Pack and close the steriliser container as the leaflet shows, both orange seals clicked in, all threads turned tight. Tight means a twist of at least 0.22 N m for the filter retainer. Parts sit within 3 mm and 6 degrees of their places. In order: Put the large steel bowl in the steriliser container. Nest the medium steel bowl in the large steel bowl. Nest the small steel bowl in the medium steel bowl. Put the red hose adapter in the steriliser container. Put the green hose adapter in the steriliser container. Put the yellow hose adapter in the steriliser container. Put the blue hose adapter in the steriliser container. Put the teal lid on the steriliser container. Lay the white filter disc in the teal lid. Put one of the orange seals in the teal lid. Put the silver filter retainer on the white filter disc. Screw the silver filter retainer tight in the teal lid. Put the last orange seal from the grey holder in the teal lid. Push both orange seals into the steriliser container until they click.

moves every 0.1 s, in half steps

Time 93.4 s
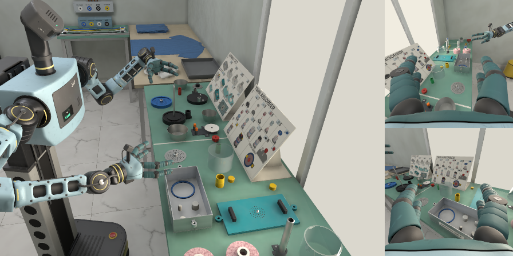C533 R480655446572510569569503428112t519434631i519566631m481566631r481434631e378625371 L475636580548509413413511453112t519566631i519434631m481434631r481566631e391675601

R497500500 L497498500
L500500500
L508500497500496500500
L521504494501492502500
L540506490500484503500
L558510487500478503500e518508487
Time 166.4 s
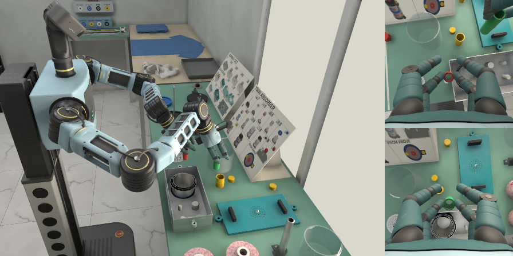C533 R537671473546588506513500401026t519479631i519521631m481518634r481483634e471634405 L507678494558582502504500400026t519521631i519479632m481485633r481515633e452644565

B483440501
B484443501
B486448501
B487453501
B489458501
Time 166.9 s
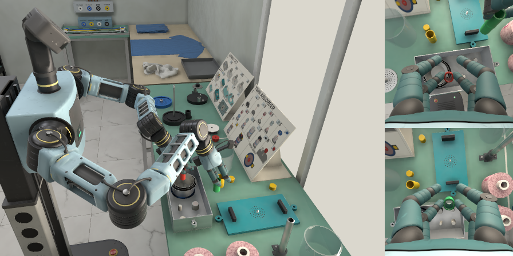C533 R536671440546588506513500401026t519479631i519521631m481518634r481483634e470634375 L505678461558582503504500400026t519521631i519479632m481485633r481515633e450644535

B491464501
B493471500
B494479500
B496487500
B498494500
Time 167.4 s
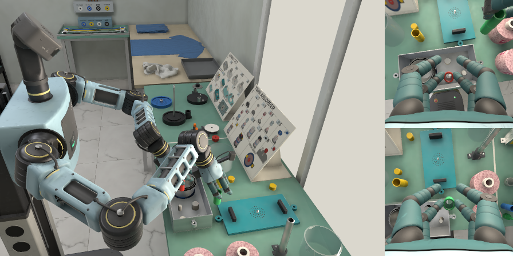C533 R535671428546588507513500401026t519479631i519521631m481518634r481483634e470634361 L505678449558582503504500400026t519521631i519479632m481485633r481515633e450644520

hold
hold
hold
hold
hold
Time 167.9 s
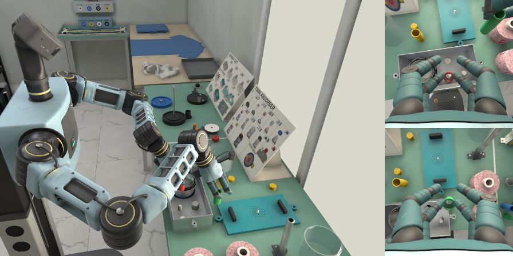C533 R535671428546588506513500401026t519479631i519521631m481518634r481483634e470634360 L505678449558582503504500400026t519521631i519479632m481485633r481515633e450644520

hold
hold
hold
R488514484 L494514499
R478532464 L492530496
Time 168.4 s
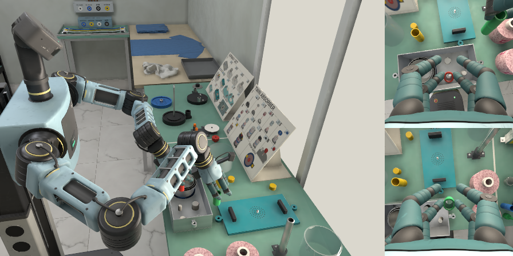C533 R534673426546588506513500401026t519479631i519521631m481518634r481483634e469635359 L505679449558582503504500400026t519521631i519479632m481485633r481515633e450644520

R469554441500502500500 L491540494500502500500
R463564430 L491538494
R464560435 L493524498
R469548448
R480528470
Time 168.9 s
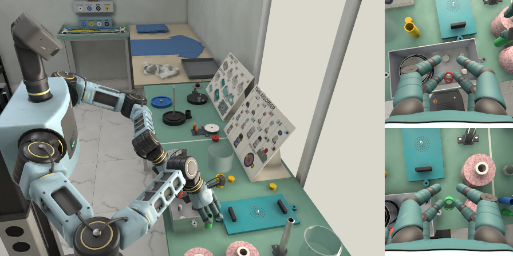C533 R528684414547588506513500401026t519479631i519521631m481518634r481483634e459637347 L504686447558582502504500400026t519521631i519479632m481485633r481515633e449647519

hold
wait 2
R498498501 L498498501
hold
hold
L497518502
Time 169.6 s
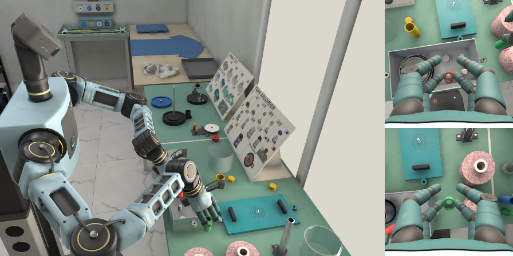C533 R527686412546588506513500401026t519479631i519521631m481518634r481483634e458637346 L504686448558582502504500400026t519521631i519479632m481485633r481515633e449647519

L497538502
L497558502
L498566501e493518498
L497564502e497506500
L497556502e499504498
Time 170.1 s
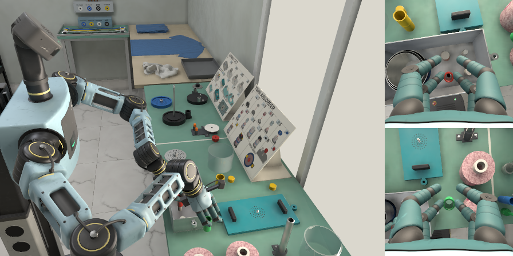C533 R527686412546588506513500401026t519479631i519521631m481518634r481483634e458637346 L504699448558582502504500400026t519521631i519479632m481485633r481515633e447650519

L497542502
L498532501
hold
hold
L497500502
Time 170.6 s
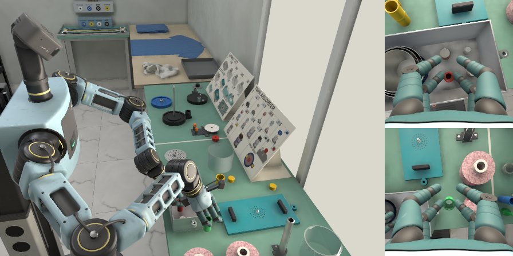C533 R527686412546588506513500401026t519479631i519521631m481518634r481483634e458637346 L504704448558582502504500400026t519521631i519479632m481485633r481515633e447651519

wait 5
L497500502
hold
hold
Lm500492500r500508500
Lm500488500r500512500
Lm500486500r500514500
Lm500494500r500506500
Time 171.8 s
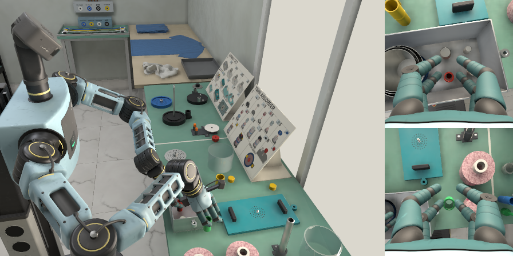C533 R527686412546588506513500401026t519479631i519521631m481518634r481483634e458637346 L503704448557582502504500400026t519521631i519479632m481475633r481525633e447651519

Lm500502499r500498499
Lm500505499r500494499
Lm500505499r500495499
Lm500503499r500497499
hold
hold
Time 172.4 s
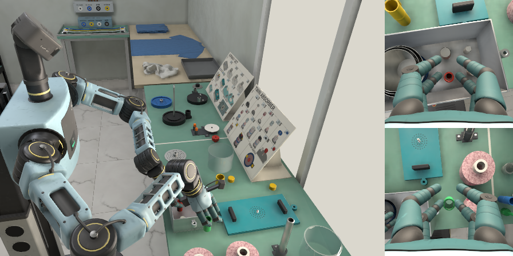C533 R527686412546588506513500401026t519479631i519521631m481518634r481483634e458637346 L503704448558582502504500400026t519521631i519479632m481479632r481521631e447651519

L498476501
R496498505 L500454503
R494492522 L502434509
R488484544 L504432522500504500500
R481476572 L515444554500510503500
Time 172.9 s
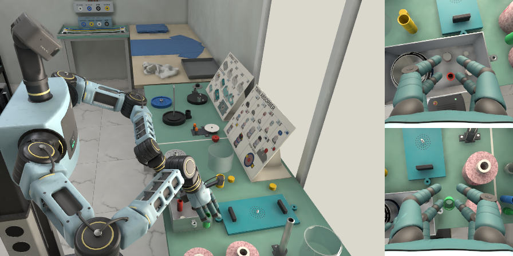C533 R526685416546588506513500401026t519479631i519521631m481518634r481483634e460637348 L504693450558582501502500400026t519521631i519479632m481479631r481521631e448647521

R476472592 L526464585500518503500
R475478604 L537480610501522504500
R477492600 L538488619501524504500
R481516572 L540488620502526503500
R487532540 L538490619501526502500
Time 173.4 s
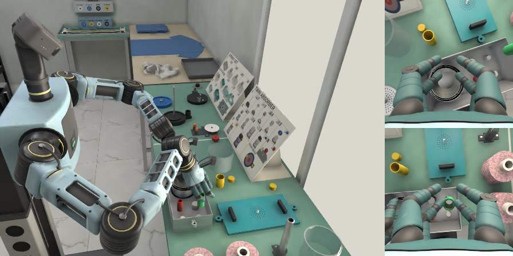C533 R522683436546588506512500401026t519479631i519521631m481518634r481483634e469640361 L513690474554584492484501401026t519521631i519479632m481479631r481521631e443642541

R492528513 L538490619501524502500
R497514502 L540490617500524503500
R497504500 L538490619501524504500
L540488620501524504500
L540490620502524503500
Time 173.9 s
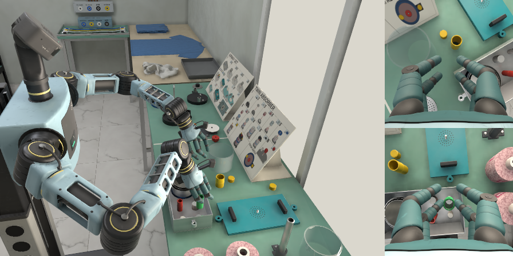C533 R522686437546588506512500401026t519479631i519521631m481518634r481483634e469642362 L522688500549585482466500406026t519521631i519479632m481479631r481521631e434638555

L540490620502526503500
R497498500500502500500 L540490617501526502500
L536490613501524502500
L532490596501520502500
L522492573501516502500
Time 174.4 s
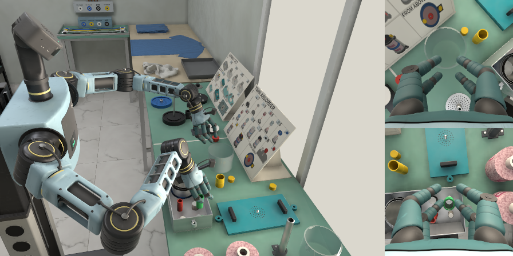C533 R522686437546588505512500401026t519479631i519521631m481518634r481483634e469642362 L530686524543586474450499413026t519521631i519479632m481479631r481521631e432636558

L514494542
hold
L500498503
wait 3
R499500498
R500500497 L498498497
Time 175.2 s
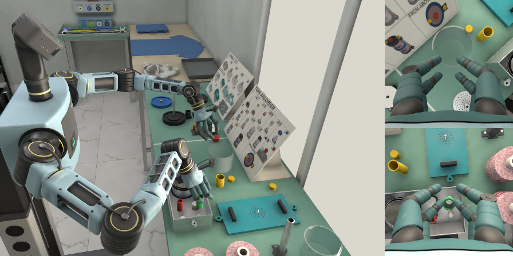C533 R522686437546588505512500401026t519479631i519521631m481518634r481483634e469642362 L532686528543586473448500415026t519521631i519479632m481479631r481521631e432636557

hold
L498498497
hold
hold
R497522500
R494546499
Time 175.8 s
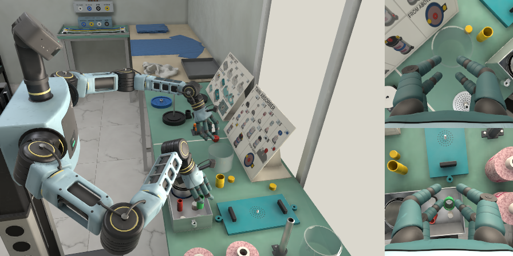C533 R522687437546588505512500401026t519479631i519521631m481518634r481483634e469642362 L532686528543586473448500415026t519521631i519479632m481479631r481521631e433636557

R494566499
R496568501
R497556500
R497542500
R499522498
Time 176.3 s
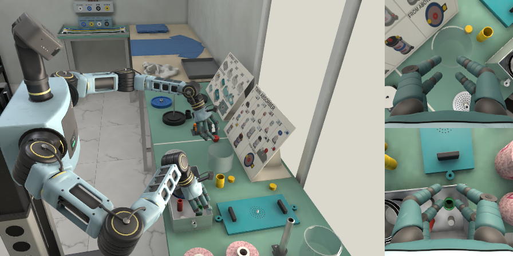C533 R522701437546589505512500401026t519479631i519521631m481518634r481483634e467647363 L532686528543586473448500415026t519521631i519479632m481479631r481521631e433636557

R499510498
hold
Rt500499501
R499502498t500498501
Rt500498502m500501500r500499500
Rt499497502m500510500r500490500
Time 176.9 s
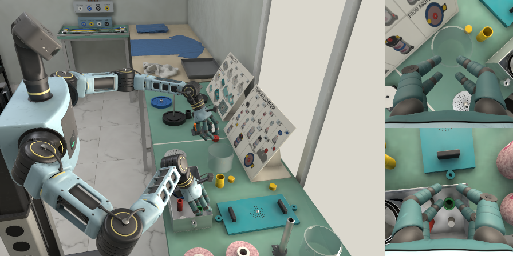C533 R521701437547588506512501401026t519480631i519521631m481518634r481482634e467647363 L531686528543586473448500415026t519521631i519479632m481479631r481521631e433636557

Rm500513500r500487500
Rt499496501m500511499
Rt500496500m500503500r500499500
Rt500495500m500500501r500505500
Rt501495499m500498502r500507500
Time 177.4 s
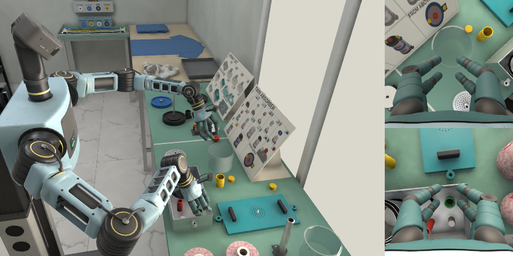C533 R521701437547588506512500401027t518478631i519521631m481524633r481473634e467647363 L531686528543586473448500415026t519521631i519479632m481479631r481521631e433636557

Rm500496502
Rm500496502
Rt501499501m500497501
Rt501501502m500500499
Rt501503503m500502499
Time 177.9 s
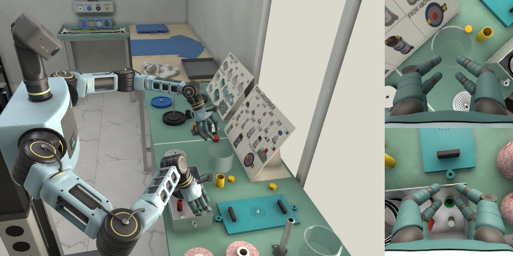C533 R521702437547588506512500401027t519478631i519521631m481520635r481478634e467647363 L531685528543586473448500415026t519521631i519479632m481479631r481521631e433636557

Rt500504503m500502499
Rt499505501
R504500495 Lt500503500i500497500m500497500r500503500
R504480495t498502497
R504456499497500500500t499499496
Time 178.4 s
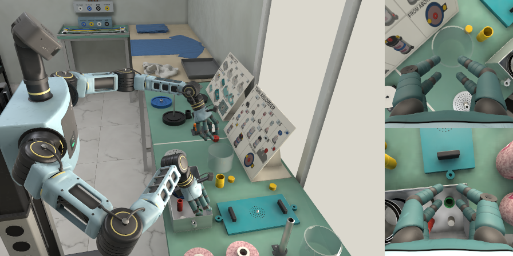C533 R522700437546588506512500401023t518482631i519521631m481522634r481478634e467647362 L532686528543587473448499415031t519524631i519477632m481477631r481523631e433636557

R508440521499494496500t500497497m500501499r500500499
R515440546502488493500t501497500m500502498r500499498
R527456577505480486500r500498498
R542472601507474482500m500501498
R548484614507470480500t500500501
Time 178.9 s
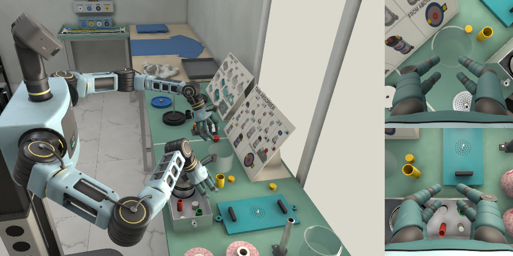C533 R528690451552584514524501403026t518479630i519521631m481523632r481477632e471645370 L531685528543586474448500415032t519524631i519476632m481476631r481524631e433636557

R551486619509468478500r500499499
R550486620510468477500
R548488619510468477500
R546496615510466477500m500501500
R542508603510466477500
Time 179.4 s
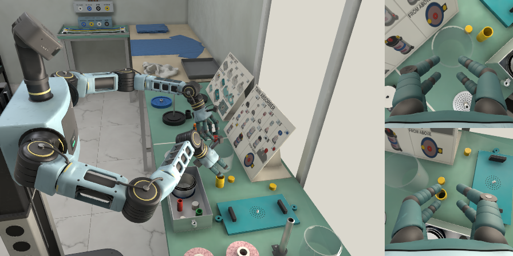C533 R539688478559574533547501412026t518479631i519521631m481524631r481476631e476645388 L531686528543586474448500415032t519524631i519476632m481476631r481524631e432636557

R529530573510470480500
R517544540507476482500
R505536514
hold
hold
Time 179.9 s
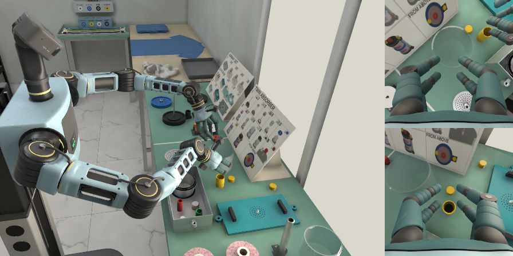C533 R543694486560567543558499419026t518479631i519521631m481524631r481476631e475648394 L532686528543586473448500415032t519524631i519476632m481476631r481524631e432636557

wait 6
L498498497
hold
hold
Rt500487500i500513500m500510500r500490500
hold
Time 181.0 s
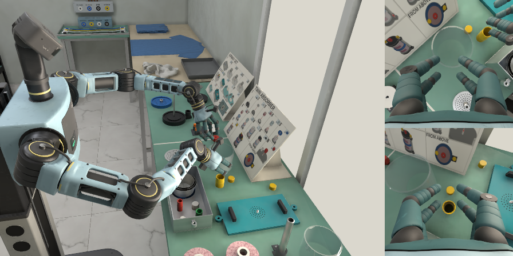C533 R543694486560567543558500419031t518476631i519524631m481526632r481474631e475649394 L532686528543586473448500415032t519524631i519476632m481476631r481524631e432636557

hold
hold
hold
hold
R498514497
R495538496
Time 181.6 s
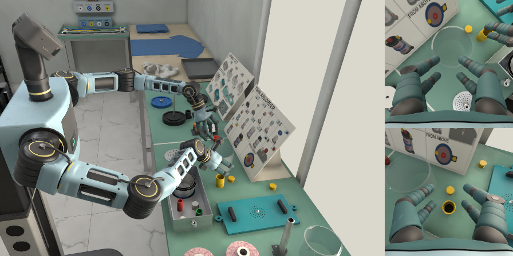C533 R543695486560567543558499419051t518466631i519534631m481534631r481466631e475649394 L532686528543586473448500415032t519524631i519476632m481476631r481524631e432636557

R495556496
R495558496
R498544497
R496524498
hold
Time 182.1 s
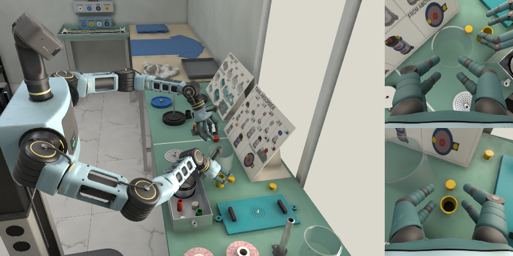C533 R542705485560567543559500419051t518466631i519534631m481534631r481466631e473653396 L532686528543586473448500415032t519524631i519476632m481476631r481524631e432636557

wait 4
R499498496
hold
hold
hold
Rt500508500i500492500m500492500r500508500
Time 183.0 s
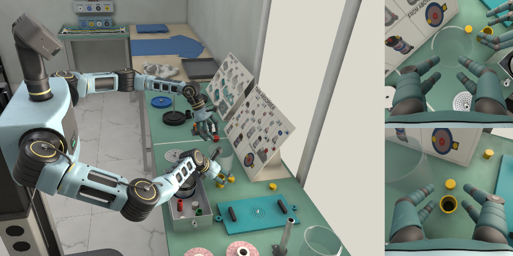C533 R542705485560567543558500419051t518466631i519534631m481534631r481466631e473653395 L532686528543586473448500415032t519524631i519476632m481476631r481524631e432636557

Rt500513500i500487500m500482500r500517501
Rm500482500r500517501
Ri500493500m500484499r500516500
Rm500482498r500519498
Rm500480496r500521496
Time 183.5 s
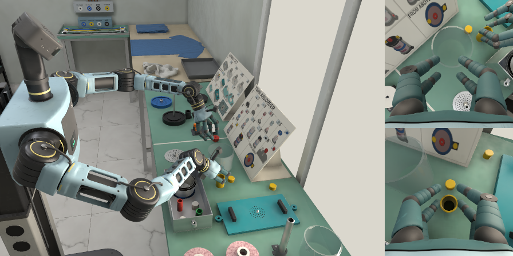C533 R542705485560567543558500419026t518479631i519522631m481523634r481476634e473653395 L531686528543586473448500415032t519524631i519476632m481476631r481524631e432636557

hold
hold
hold
R499482498
R496462495
R490442487502502499500
